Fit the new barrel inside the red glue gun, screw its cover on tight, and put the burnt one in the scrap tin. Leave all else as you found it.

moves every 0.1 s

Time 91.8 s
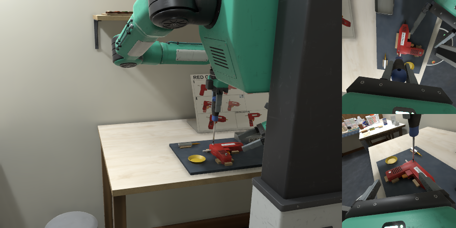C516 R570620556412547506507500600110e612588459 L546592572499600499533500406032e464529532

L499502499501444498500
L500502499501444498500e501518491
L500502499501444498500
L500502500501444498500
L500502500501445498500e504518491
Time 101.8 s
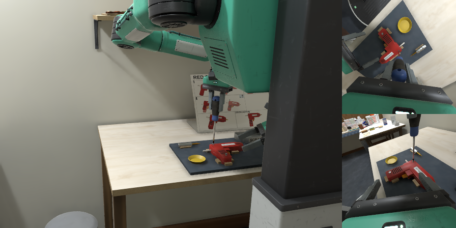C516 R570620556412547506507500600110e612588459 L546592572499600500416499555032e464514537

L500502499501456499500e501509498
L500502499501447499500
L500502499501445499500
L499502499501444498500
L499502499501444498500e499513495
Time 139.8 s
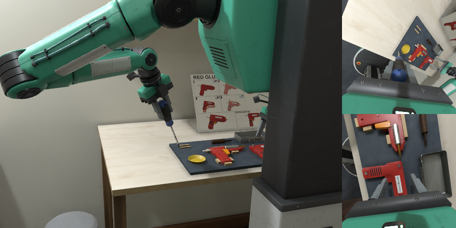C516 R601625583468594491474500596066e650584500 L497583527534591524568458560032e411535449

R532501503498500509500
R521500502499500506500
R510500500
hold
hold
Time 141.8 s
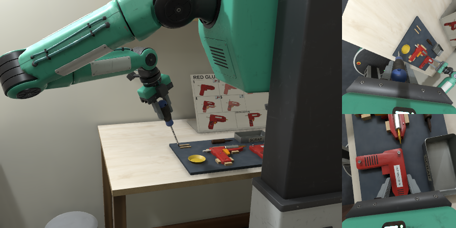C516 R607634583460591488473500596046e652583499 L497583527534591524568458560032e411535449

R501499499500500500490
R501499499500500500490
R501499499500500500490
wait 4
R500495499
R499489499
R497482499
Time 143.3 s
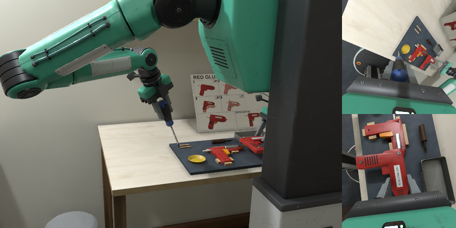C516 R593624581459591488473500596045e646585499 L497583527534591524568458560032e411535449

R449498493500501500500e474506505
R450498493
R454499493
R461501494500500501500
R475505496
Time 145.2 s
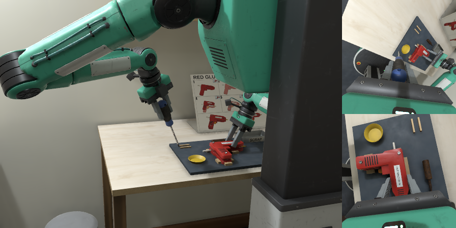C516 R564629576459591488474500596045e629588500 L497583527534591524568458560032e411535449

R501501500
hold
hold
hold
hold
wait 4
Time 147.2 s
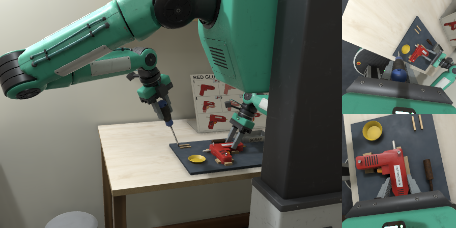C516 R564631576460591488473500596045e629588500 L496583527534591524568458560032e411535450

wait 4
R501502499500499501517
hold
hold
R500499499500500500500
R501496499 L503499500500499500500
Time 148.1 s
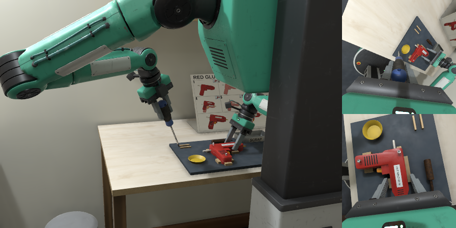C516 R564631576459591488472500596062e629588500 L497583527534591524568458560032e411535450

R503492500 L507499501499497500500
R506488500500501501509 L515499503498494501500
R507483499500501502500 L523500506496491502500
R509481495500502505519 L530500509495488503500
R510482490499504508500 L535500511494485504500
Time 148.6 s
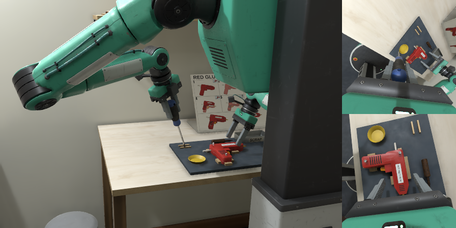C516 R566625576458590488473500596081e631588499 L503584529530592524562462569032e418546460

R510485485499506510510 L538500511494483504500e541535547
R508489482499507513500 L539500510493483504500e544530546
R507493480499507514510 L538500510493483504500e547527543
R508494479499507515500 L538500510493483504500e550524540
R508494479499508515509 L538501510494483504500e550519537
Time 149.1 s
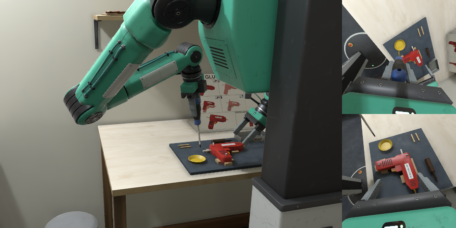C516 R571619566436576493486497599101e635589482 L525584537515597517536479591032e442563484

R508493479498508515500 L539501510494483504500e545508539
R505495481499508515500 L538500510494483503500e542501539
R501498484499508514500 L537500510493484503500e544503532
R497502487499507513500 L535501509493484503500e547506523
R493504490499506512500 L533502508494485503500
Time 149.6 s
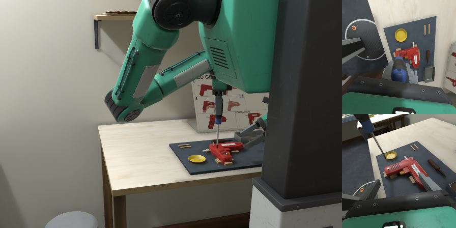C516 R573617557417556503502498600110e632588464 L546585543504600506507494600032e467566503

R492506494499505509500 L528503507496488503500
R493505496500503506500 L521504505497491502500
R494503498500502504500 L512505502498494501500
L505505500
hold
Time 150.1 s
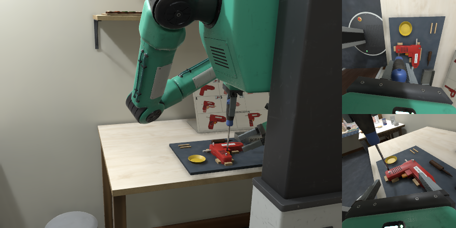C516 R570620556412547507508500600110e628588459 L555588546500600500492500600032e480568506

L499500499
hold
hold
L500499499
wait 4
R499499499 L498499499
hold
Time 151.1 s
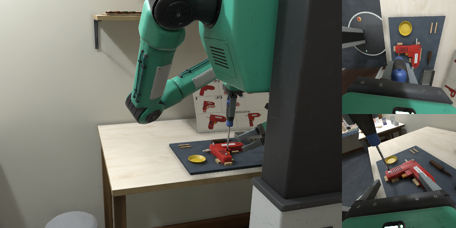C516 R570620556412547507508500600110e628588459 L555589546500600500492499600032e480568506

hold
R499499499
hold
hold
L499502498
L499505497
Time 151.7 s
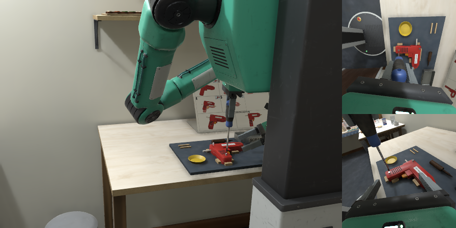C516 R570620556412547507508500600110e628588459 L555589546500600501492499600032e479569506

L499507497
L500507498
hold
R500499499
hold
hold
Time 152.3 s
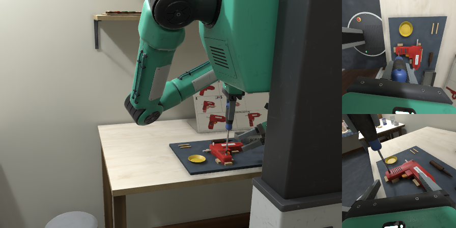C516 R570620556412547507508500600110e628588459 L555591546499600500492499600032e479569505

L500502499500523500500e489489511
L501502499500546500500e473466531
L500503500500554500500e468452540
L499503500500555500500e475457532
L499503500501556501500
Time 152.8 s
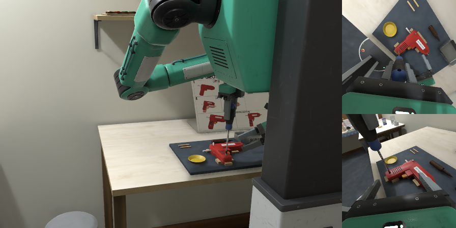C516 R570620556412547507508500600110e628588459 L555591545500600500570500572032e468553518

L500503500501556501500
L500503500501555500500
L500503500501556500500
L500503500501556500500e493475514
L500503500500556500500
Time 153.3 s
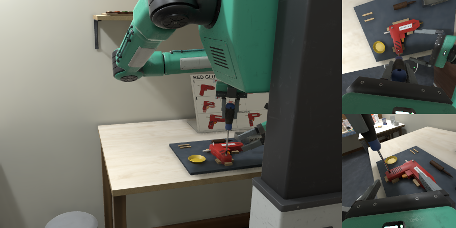C516 R570620556412547507508500600110e628588459 L555591545500600500597500476032e465539527

L501503500500556500500
L501503499500556500500e498487506
L501503499500556499500
L501503499500555499500
L500503499499555500500
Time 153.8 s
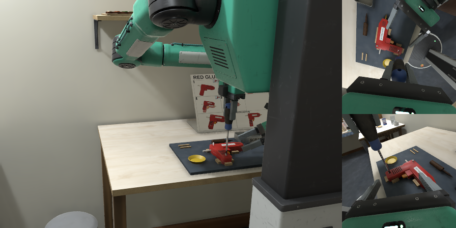C516 R570620556412547507508500600110e628588459 L555591545500600499529500404032e464529532

L500503499499556500500
L500503498499556500500
L500503498500556500500
L500503498500556500500
L501502499499555500500
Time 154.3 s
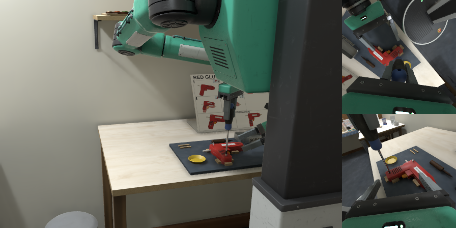C516 R570620556412547507508500600110e628588459 L555591545500600499432499427032e465519536

L501502499499556501500e505480508
L500502498500556500500
L500502498500556500500
L500502499500555500500
L501502499499555500500
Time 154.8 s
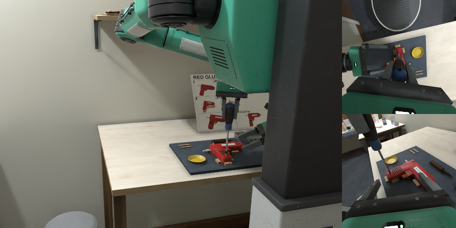C516 R570620556412547507508500600110e628588459 L555591545499600500402499521032e467509540

L501501499499551500500
L501497498
L500493498500504499500
L500492498500496499500
hold
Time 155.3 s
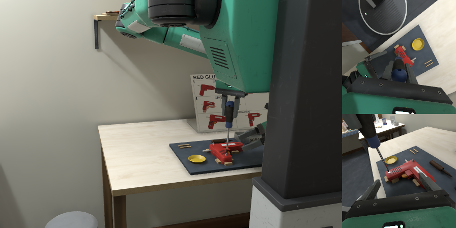C516 R570620556412547507508500600110e628588459 L555590545499600500413499550032e468505541

hold
hold
hold
L500499499500477500500
L500499499501454499500e497511497
L500500499501446499500
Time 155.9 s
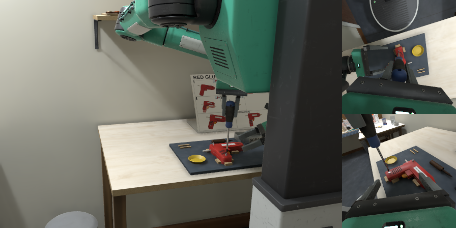C516 R570620556412547507508500600110e628588459 L555589545499600500402499518032e467507540

L500500499500445499500
L500499499500445499500
L500499499501445499500e496514495
L499500498501445499500
L500499499500445499500
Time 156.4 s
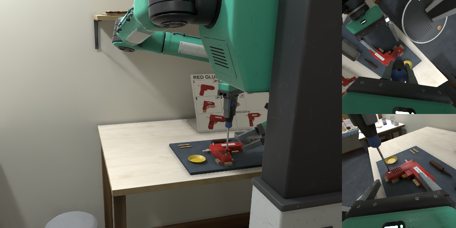C516 R570620556412547507508500600110e628587459 L555590545500600499443499418032e464516537

L500499499500445499500
L500499499500445499500e498518493
L500500499500445499500
L500500499501444500500
L500499499501444500500e499518492
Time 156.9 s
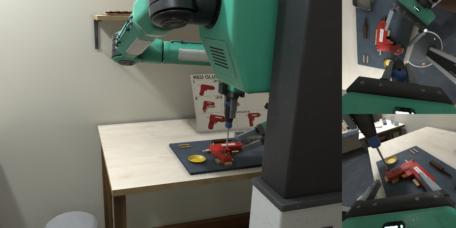C516 R570620556412547507508500600110e628588459 L555590545501600500542499409032e463527533

L500499499501445499500
L500499499501445498500
L500500499500446499500e500521490
L499499500500445499500
L500499499501444499500
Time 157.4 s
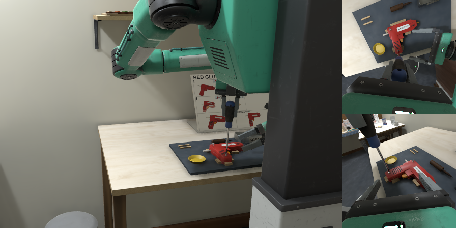C516 R570620556412547507508500600110e628588459 L555589546501600500599499490032e464538527

L500499499501445499500e504521488
L500500499501445499500
L500500499501445499500
L500499499501447499500e506516491
L499499499500459499500e501502499
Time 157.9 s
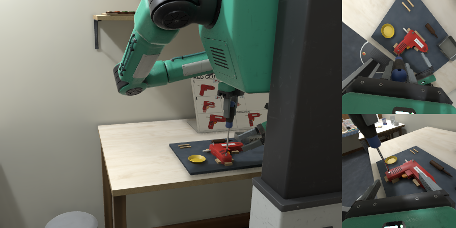C516 R570620556412547507508500600110e628588459 L555590546500600501562499578032e467550521

L499499500500472500500
L500499499500485500500
L500499498
hold
hold
hold
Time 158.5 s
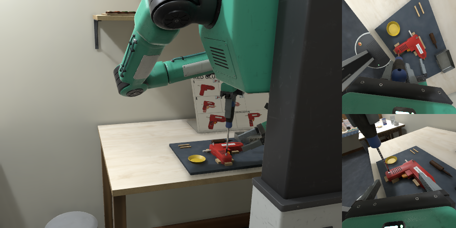C516 R570620556412547507508500600110e628588459 L555590546500600501546499589032e468550520

L500504499
L500509499500503500500
L500507498500523501500e496489506
L501503499500544500500e492479513
L500503499500553500500
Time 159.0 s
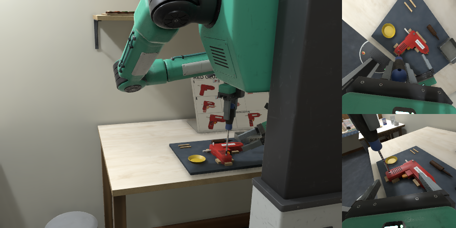C516 R570620556412547507508500600110e628587459 L555591546499600501572500569032e466546523

L500503499500556500500
L500503499500556500500
L500503499500556500500e496476512
L500503499500555501500
L501503499500556501500
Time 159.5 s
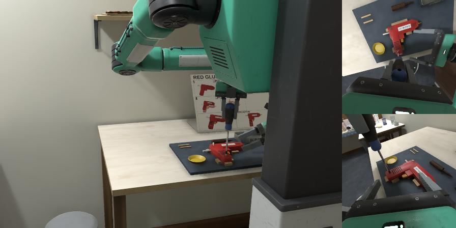C516 R570620556412547507508500600110e628588459 L555591546501600500596499473032e464533530

L500503499500556500500
L500503499500556500500
L500503499500556500500e501479509
L500503499500556500500
L500503499500556500500
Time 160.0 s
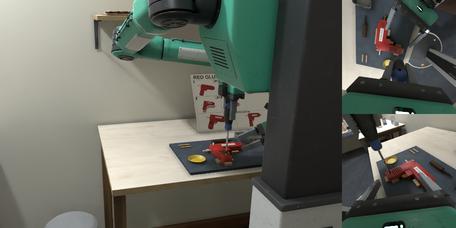C516 R570620556412547507508500600110e628588459 L555591546501600499526499403032e464522535

L500503499500556501500
L500503499500556501500
L500502499500556500500
L500502499500556500500e504483506
L500502499500556500500
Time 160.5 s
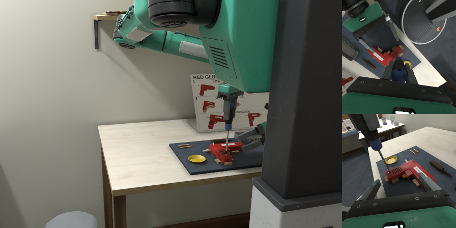C516 R570620556412547507508500600110e628588459 L555591545500600498430498429032e466513539

L500502499500556500500
L500502499501556500500
L500502499500556500500e506483505
L500502500500554500500
L501502499500547500500
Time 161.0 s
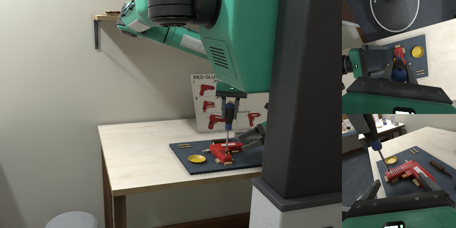C516 R570620556412547507508500600110e628588459 L555591545498600499403499524032e469503542

L501501499500537500500
L500497499500517499500
L500493499501496498500
L500492499501472499500
L500496498500454499500
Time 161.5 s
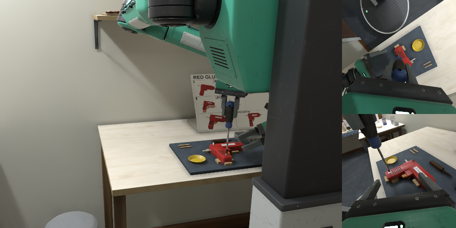C516 R570620556412547507508500600110e628588459 L555590546499600499407499536032e469502542

L500499498500447499500e495511497
L500500499501445499500
L500499499501445499500
L499499499500445499500
L499499498500445499500e496515495
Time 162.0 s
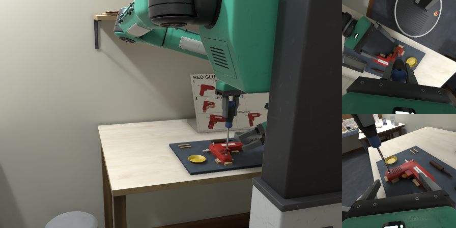C516 R570620556412547507508500600110e628588459 L555589545500600499415500448032e466510539

L500500499500445500500
L500499499501445500500
L500500499501445499500e496517494
L500499499501445499500
L500499499500445499500
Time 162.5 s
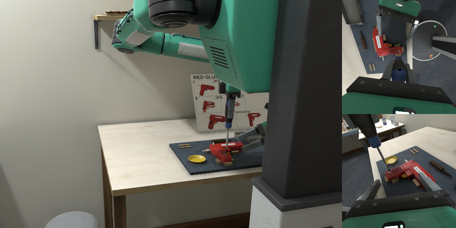C516 R570620556412547507508500600110e628588459 L555590546501600500512499401032e464518536

L500500499500445499500e497517493
L500500499501445499500
L500499499501444499500
L500499498501445499500e499520491
L500499499501445499500
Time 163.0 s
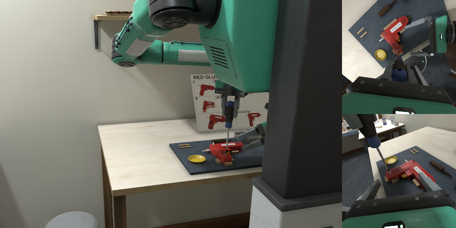C516 R570620556412547507508500600110e628587459 L555590546501600501592500460032e463529532

L500499500501446499500e501520491
L499500499500445499500
L499500499500445499500e502522489
L500500498501444499500
L500499498501447499500e505521488
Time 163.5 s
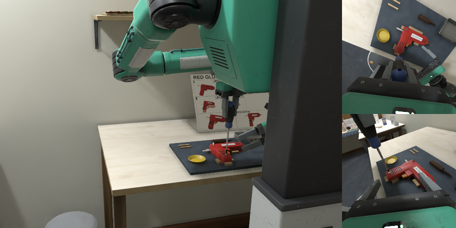C516 R570620556412547507508500600110e628588459 L555590546500600501581500559032e465541526

L500499499501458499500
L500499500501472500500
L500499499500486500500
L500499499500495500500
hold
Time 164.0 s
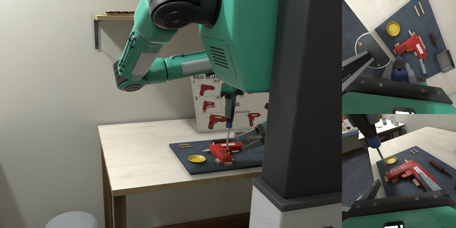C516 R570620556412547507508500600110e628588459 L555590546499600501546500589032e467547523

hold
L500504498
L500509498500504500500
L499507499500523500500e495490505
L500503499500544500500e493480511
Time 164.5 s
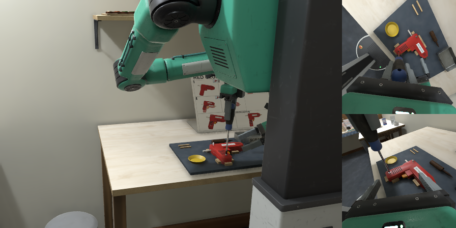C516 R570620556412547507508500600110e628587459 L555592546499600501558500581032e466545524

L500503499500553500500
L500503499500556500500
L500503500500556500500
L501503499500555501500e497477512
L501503499500556501500
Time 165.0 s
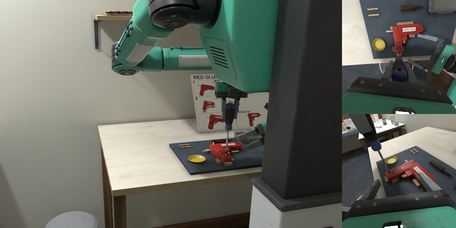C516 R570620556412547507508500600110e628587459 L555592546500600501600500493032e464533530

L500503499500556500500
L500503499500556500500
L500503499500555500500e501479509
L500503499500555500500
L500503499500555500500
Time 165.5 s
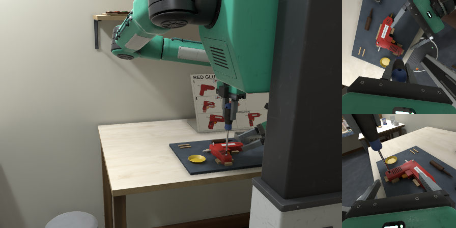C516 R570620556412547507508500600110e628588459 L555592546501600499544499410032e463521535

L500503499500555501500
L500503499500556501500
L500503499500556501500
L500502499500556500500e505483506
L500502499500555500500
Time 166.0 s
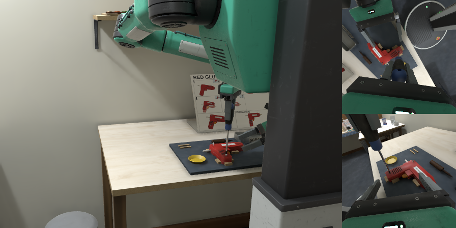C516 R570620556412547507508500600110e628588459 L555592545500600498455499411032e466512539

L500502499500556500500
L500502499500556500500
L500502499500556500500
L500502499500556500500e507486504
L500502499500554500500
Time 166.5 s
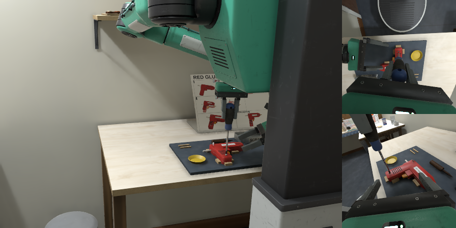C516 R570620556412547507508500600110e628587459 L555592545499600498400499504032e469504541

L500502499500548500500
L500501499500537500500
L500497499500517500500
L500493499501496499500
L500492499501472499500e496500499
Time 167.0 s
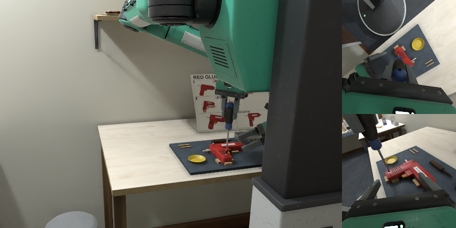C516 R570620556412547507508500600110e628587459 L555591546499600499413499549032e470500542

L500496498500454499500e496507498
L500499498500446499500e495512497
L500500499501445499500
L500499499501445499500
L500499498500445499500e495514496
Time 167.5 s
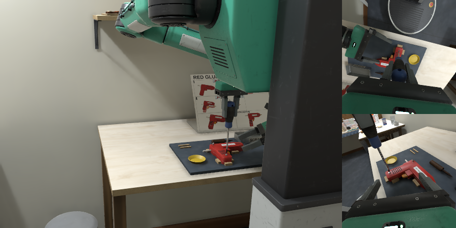C516 R570620556412547507508500600110e628587459 L555590545500600499410500457032e467506540

L500499499500445499500
L500500499500445499500
L500499499500445500500e496516495
L500499499501445500500
L500500499501445499500e496514495
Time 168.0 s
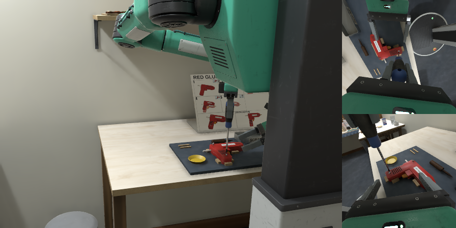C516 R570620556412547507508500600110e628587459 L555590546501600499491499400032e465514538

L500500499501445499500
L500499498500445499500
L500499499500445499500
L499499499501445499500e497518492
L499499499501445499500
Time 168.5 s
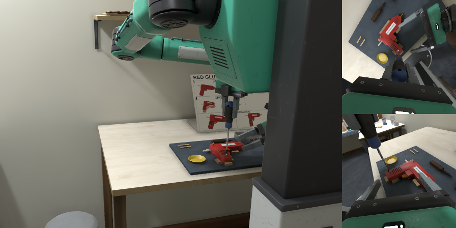C516 R570620556412547507508500600110e628587459 L555590546501600500581499441032e463524534

L500499499501444499500e499519492
L500500499501445499500
L500500499501445499500
L500500499500445499500e502521490
L499499499500445499500
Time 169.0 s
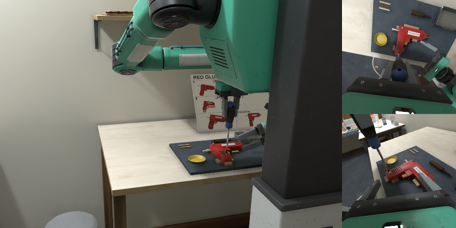C516 R570620556412547507508500600110e628588459 L555590546500600501591500541032e464535529

L500499499501447499500e503520490
L500499499501458499500
L500499499501472500500
L500499498500485500500
hold
